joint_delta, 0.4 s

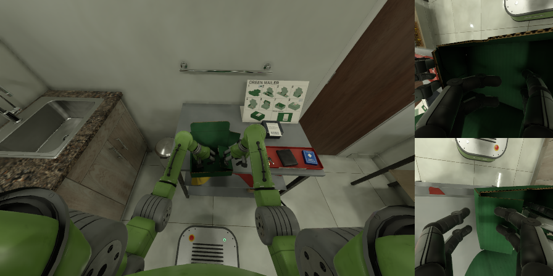R joints -4 -27 81 50 58 -127 -44, 475 -112 902, 4 23 -97, -11 97 23, 41, tips 18 -32 147, 18 26 146, -18 30 146, -18 -31 146. L joints -9 -16 64 48 67 -107 -46, 489 -10 858, 2 -56 -83, 1 83 -56, 41, tips 20 74 146, 18 17 120, -18 17 120, -18 79 145. Torso joints 733. Base. Camera 105 3 1573, 61 3 -79, 5 -100 0

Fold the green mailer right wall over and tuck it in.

R464518421511424591467509t500500500i500508501m500501500r500500500 L508505485490519509484499t499500501i500500500m500500500r500500500 B500500500
